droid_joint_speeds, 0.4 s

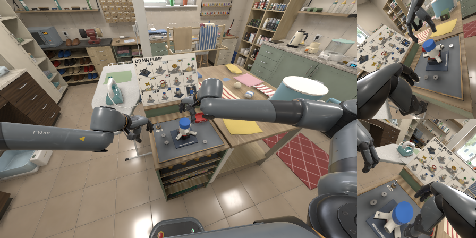R joints 66 71 -71 125 55 -57 55, 564 -104 198, 0 0 -100, 91 41 0, 76, tips 16 0 124, 28 93 125, 6 93 125, -13 40 67. L joints 107 79 -128 136 38 -29 73, 491 114 162, 0 0 -100, -83 56 0, 54, tips 17 -12 124, 27 -82 125, 6 -82 125, -13 -40 66. Torso joints 703. Base. Head -6 46. Camera 131 -9 619, 70 -8 -71, -11 -99 0

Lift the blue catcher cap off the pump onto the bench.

[0.00, -0.04, -0.01, 0.04, -0.05, -0.01, 0.00, 0.21, 0.000, 0.000, 0.000, 0.000, 0.000, 0.000, 0.000, 0.000, 0.000, 0.000, 0.000, 0.000, 0.00, 0.00, 0.00, 0.00, 0.00, 0.00, 0.00, 0.43, 0.000, 0.000, 0.000, 0.000, 0.000, 0.000, 0.000, 0.000, 0.000, 0.000, 0.000, 0.000, 0.000, 0.000, 0.000, 0.000, 0.00, 0.00]
